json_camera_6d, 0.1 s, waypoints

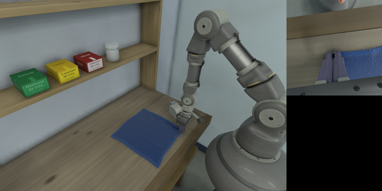R 218 190 931, -3 82 58, -60 45 -66, 5. Camera 703, 2 -82 -58
{"arm": {"position": [0.218, 0.190, 0.931], "rotation": [0.798, 0.364, -0.481, -0.603, 0.446, -0.662], "gripper": 0.005}}

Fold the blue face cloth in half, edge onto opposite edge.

{"arm": {"position": [0.215, 0.194, 0.929], "rotation": [0.797, 0.369, -0.478, -0.604, 0.449, -0.659], "gripper": 0.000}}
